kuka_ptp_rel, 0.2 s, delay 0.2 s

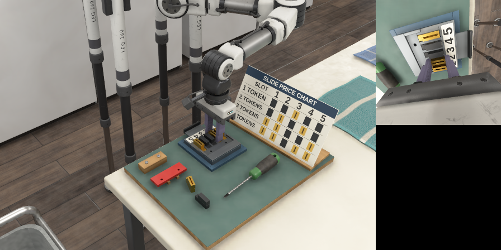R joints -44 92 91 120 -91 -87 6, 647 -119 52, 0 -1 -100, -99 -14 0, 33. Torso joints 655. Camera 1483 -720 915, -66 41 -63, 52 85 0

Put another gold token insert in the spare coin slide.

PTP_REL {A1 -0.02, A2 0.06, A3 -0.12, A4 0.04, A5 -0.09, A6 -0.07, A7 -0.02}
GRIP(45.6)
